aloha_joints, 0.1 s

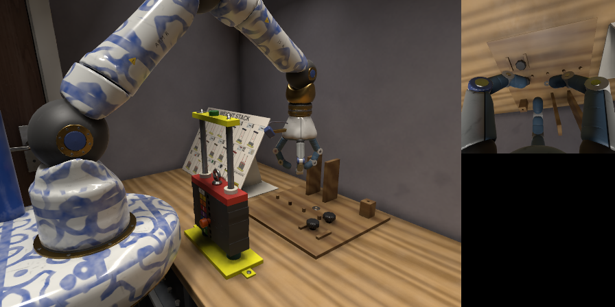R joints -2 39 1 88 -1 53 -47, 580 23 161, 0 0 -100, 64 77 0, 39, tips 0 -28 133, 24 14 133, -24 13 133. Torso joints 578. Base. Camera 31 -518 431, 51 81 -28, 84 -54 -3
[-0.030, 0.681, 0.022, 1.530, -0.021, 0.933, -0.813, 0.28, 0.000, -0.028, 0.133, 0.024, 0.014, 0.133, -0.024, 0.013, 0.133, 0.578, 0.000, 0.000, 0.000]

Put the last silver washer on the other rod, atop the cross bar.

[-0.044, 0.854, 0.016, 1.362, -0.020, 0.911, -0.780, 0.27, 0.000, -0.028, 0.133, 0.024, 0.014, 0.133, -0.024, 0.013, 0.133, 0.578, 0.000, 0.000, 0.000]
